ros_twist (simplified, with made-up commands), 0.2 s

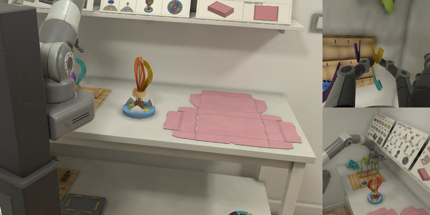R 609 484 138, 21 18 -96, 91 33 26, 10, tips 0 -17 175, 30 124 156, 0 15 178, -30 125 157. Base. Camera -609 -752 666, 80 45 -41, 51 -86 5

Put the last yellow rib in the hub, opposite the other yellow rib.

twist: {linear: {x: 0.000, y: 0.000, z: 0.000}, angular: {x: 0.00, y: 0.00, z: 0.00}}
gripper: {position: 0.000}
thumb: {thumb_x: 0.000, thumb_y: 0.077, thumb_z: -0.029}
index: {index_x: 0.000, index_y: 0.000, index_z: 0.000}
middle: {middle_x: 0.000, middle_y: -0.033, middle_z: -0.015}
ring: {ring_x: 0.000, ring_y: 0.005, ring_z: -0.005}
cmd_vel: {linear: {x: 0.000, y: 0.000}, angular: {z: 0.00}}
